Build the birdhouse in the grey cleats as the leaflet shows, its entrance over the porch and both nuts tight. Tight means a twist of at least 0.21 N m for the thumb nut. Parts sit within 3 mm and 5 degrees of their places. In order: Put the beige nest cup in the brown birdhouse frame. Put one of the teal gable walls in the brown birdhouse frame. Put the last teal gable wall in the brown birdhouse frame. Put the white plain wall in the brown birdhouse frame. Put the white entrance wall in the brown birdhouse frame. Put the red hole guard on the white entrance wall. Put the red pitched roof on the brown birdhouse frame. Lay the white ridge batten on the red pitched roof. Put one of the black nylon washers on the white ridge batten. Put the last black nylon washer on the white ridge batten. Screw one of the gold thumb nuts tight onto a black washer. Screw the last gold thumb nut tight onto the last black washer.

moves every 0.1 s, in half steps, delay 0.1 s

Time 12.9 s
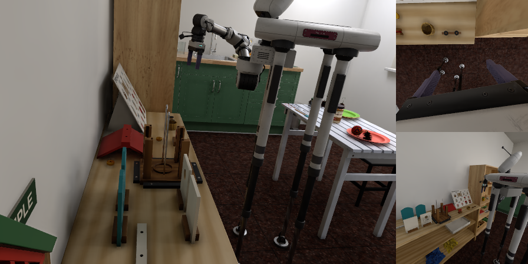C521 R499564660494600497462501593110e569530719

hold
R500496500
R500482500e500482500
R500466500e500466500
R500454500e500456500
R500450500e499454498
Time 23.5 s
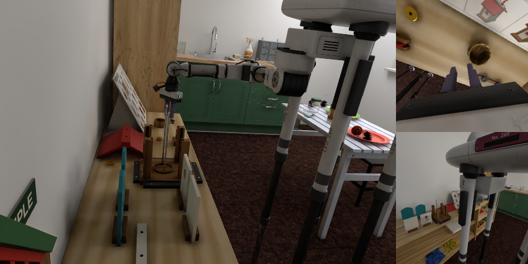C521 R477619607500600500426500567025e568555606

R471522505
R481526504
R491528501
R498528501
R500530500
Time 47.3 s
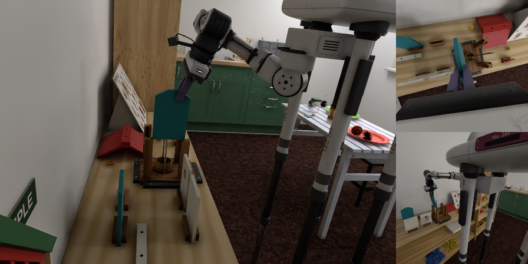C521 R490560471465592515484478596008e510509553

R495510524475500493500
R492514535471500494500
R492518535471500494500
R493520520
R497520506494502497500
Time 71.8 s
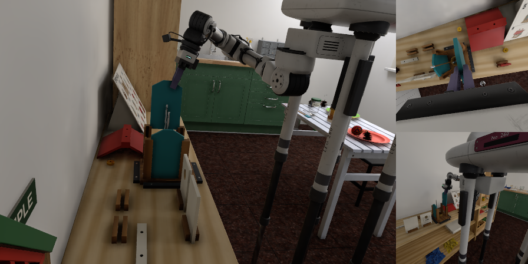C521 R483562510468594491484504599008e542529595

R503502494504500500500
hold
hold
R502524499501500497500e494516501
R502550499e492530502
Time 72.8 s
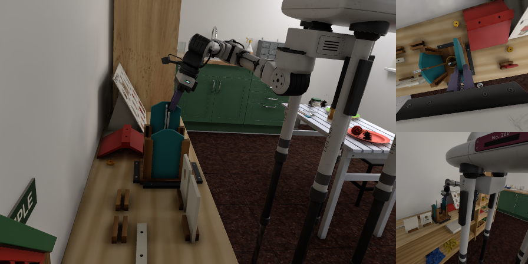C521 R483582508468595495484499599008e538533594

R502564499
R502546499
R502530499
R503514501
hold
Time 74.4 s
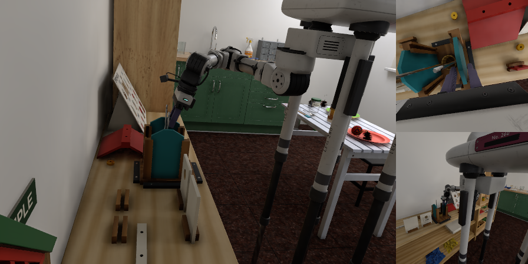C521 R483595508469595495484500599026e538541594

R501438502
R498416501
R499404498502498499500
R504402491504492500500
R508410477506484499500
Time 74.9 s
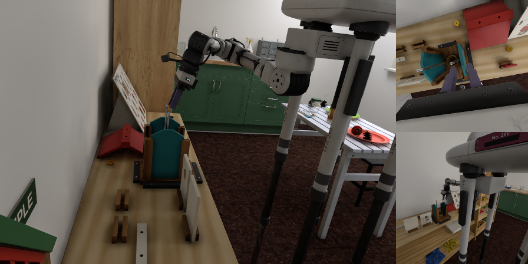C521 R484575508469595495482499598026e538532594

R512438454508478498500
R516468431506476499500
R521496412504468500500e440490449
R524512401503460501500e435504443
R526522397502452503500
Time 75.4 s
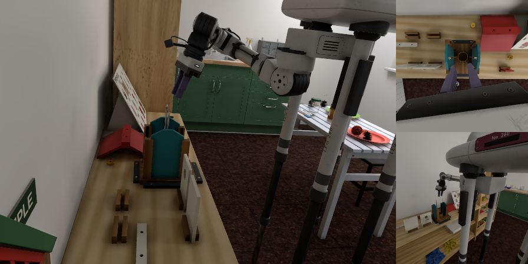C521 R488564490471595493459494591026e528522583

R526524397503446505500
R526522397506442506500
R525522395508438507500
R525522395509436508500
R528522396509438508500
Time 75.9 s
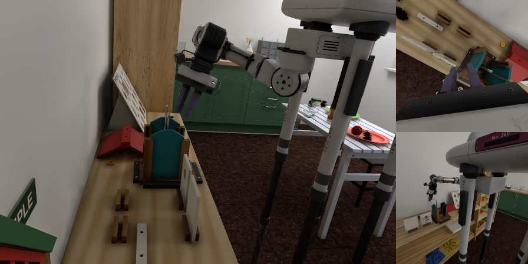C521 R495570462473595484418487556026e511523564

R529522398510442506500
R528522401512446500500
R529522402517450493500e464514387
R530526404523456484500
R530538411526464481500
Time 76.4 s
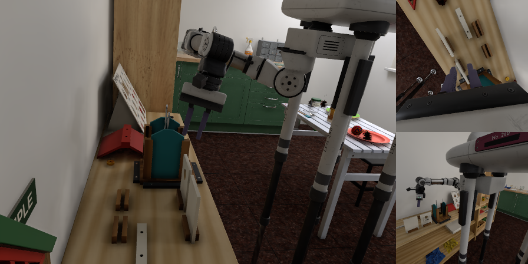C521 R503577434484597485401484506026e500524536

R527548422525472479500
R519554445518478483500
R511554471508484491500
R504542491502492496500
R501530497
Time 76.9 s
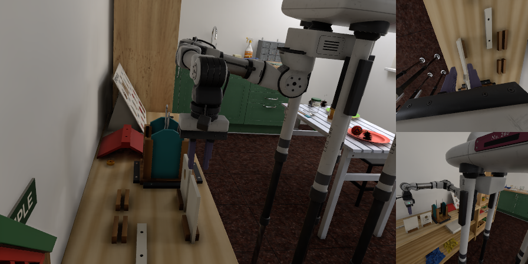C521 R508591419500600500402500482026e497532509

R500518500
R500508500
hold
hold
hold
R499516498
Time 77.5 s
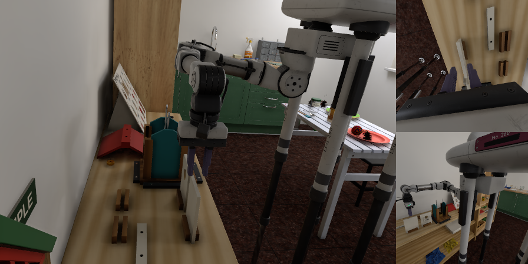C521 R508593419500600500402500482026e496533509

R498530497500502500500
R498534497
R497530499500502500500
R500528500
R500528500
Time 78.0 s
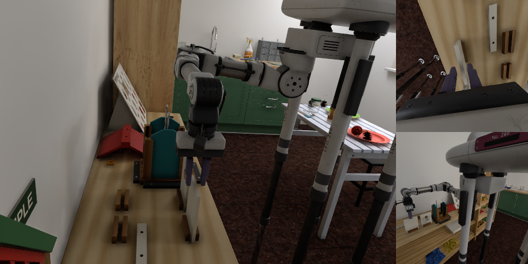C521 R507601418500600500401500483026e496536508

R500528500
R500524500
R500516500
hold
R500500500
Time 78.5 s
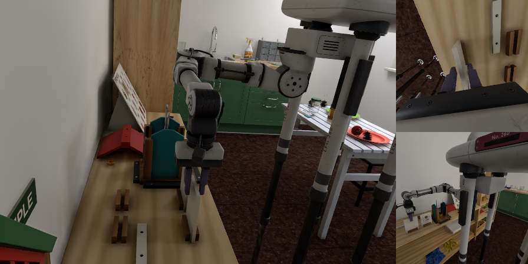C521 R507607418500600500401500483026e496540508

hold
R500500500500500500474
R500500500
hold
hold
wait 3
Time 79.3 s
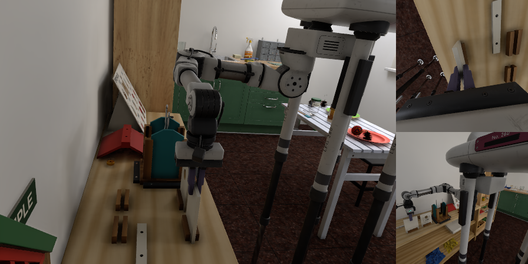C521 R507607418500600500401500483008e496540508

hold
R500474500
R500446500
R500424500
R500410500
R498398501
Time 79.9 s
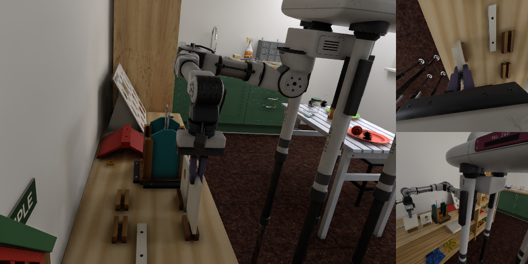C521 R508596418500600500401500483008e496535509

R498392501501500502500e509452499
R497390502497500506500
R493392504488500511500
R487394514480500518500
R482396524475500524500
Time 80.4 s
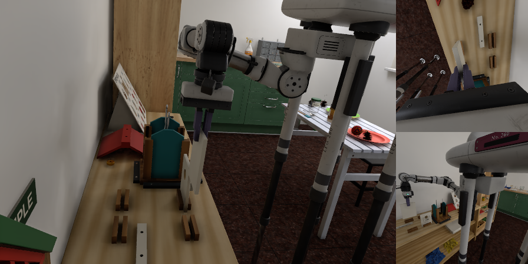C521 R507567418496600495402495483008e499521511

R472404539473500525500
R466418557478500522500
R461440576490500515500
R456460588501502509500
R454480596506502506500e517508581
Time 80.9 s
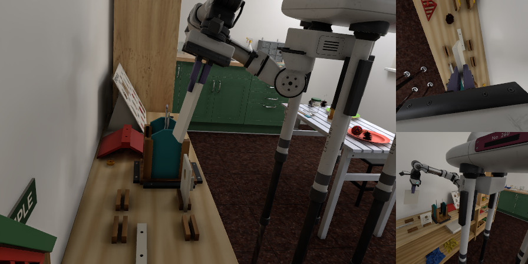C521 R499543432476594476405472486008e503511533

R452496601507502505500e517520581
R452506601509502504500
R454514600509502504500
R454520600512502500500
R455524602514502496500
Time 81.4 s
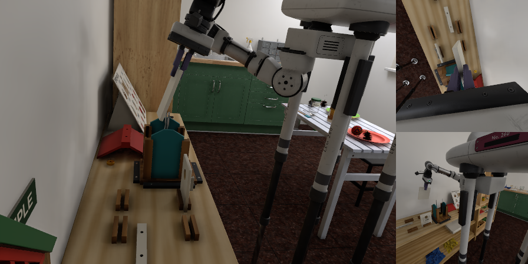C521 R486542459471594483406469486008e509516555

R458530598517502493500
R460536595516502491500
R463546584511500491500e533504550
R469554571507500492500e533504545
R482550545
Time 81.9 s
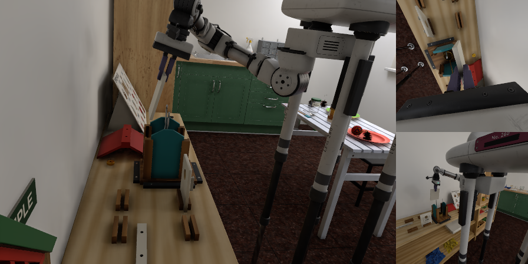C521 R475552485478597495404477483008e516520571

R492542518
R498536504
R500532500
R500520500
R502510499
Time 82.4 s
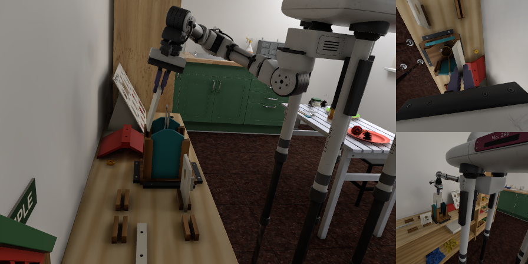C521 R472563491480598496404479483008e519525575

hold
hold
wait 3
R499506498
R498512497
R498512497
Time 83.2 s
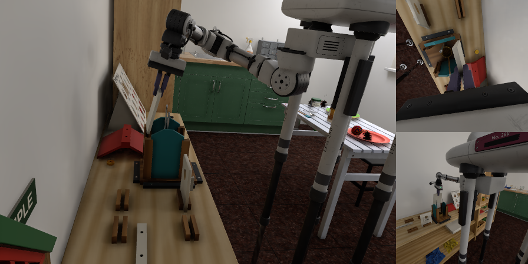C521 R472565491480598496404479483008e519526576

R502510499
R505506501
R506502503
R495500499501500490500
R479502496503500477500
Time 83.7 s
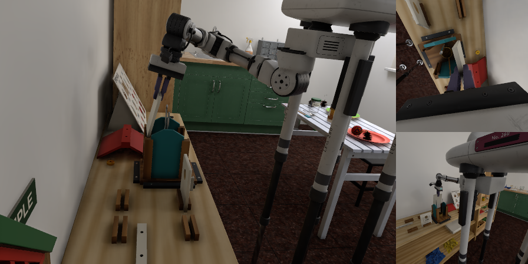C521 R473568491480598496404479483008e519527576

R472506495505500472500
R472506495504500475500
R482504497503500485500
hold
hold
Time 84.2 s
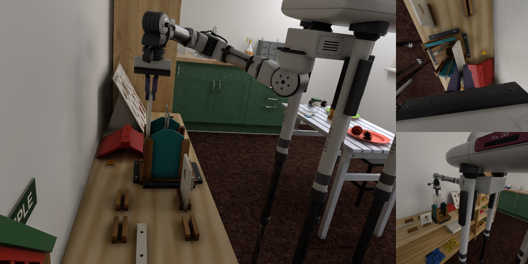C521 R467569490501600499401500483008e512527567

hold
R500522500
R500548500
R500566500
R498572501
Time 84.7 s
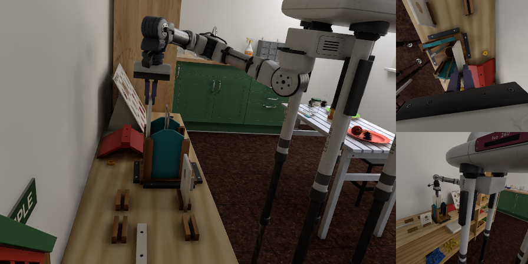C521 R467574490500600499401500483008e512530568

R500576500
R500576500
R499570498
R499562498
R500546500
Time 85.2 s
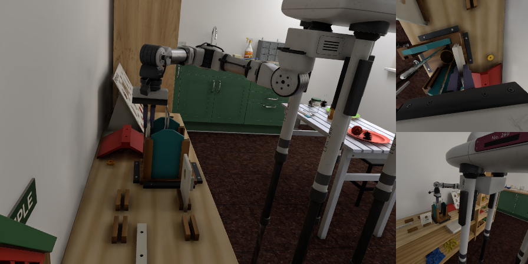C521 R467594490500600499401500483008e512539569

R500530500
R500514500
hold
hold
R500500500500500500518
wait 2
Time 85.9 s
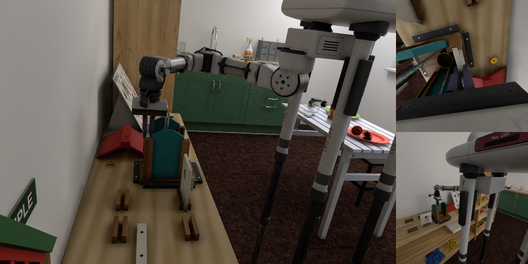C521 R467602490500600499401500483008e512543570

hold
hold
hold
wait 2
R500472500
R500440500498500501500
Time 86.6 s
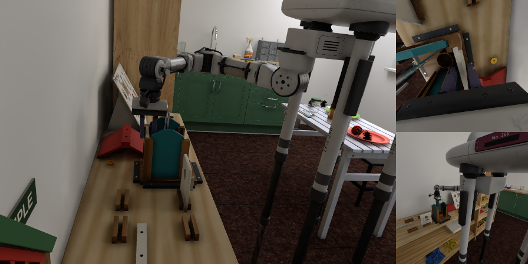C521 R467602490500600499401500483026e512543570

R500416500498500508500e506468506
R501404495497500515500e509460508
R505398488495502524500
R510400481492500530500
R521412465490500531500
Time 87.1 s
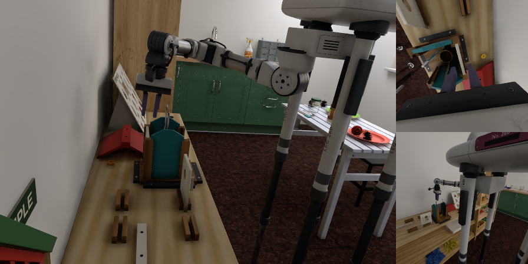C521 R467579489489599497402488484026e514533571

R536430451490500527500
R549462437489498518500
R560496428491498505500
R565524425494498494500
R568540426499498487500
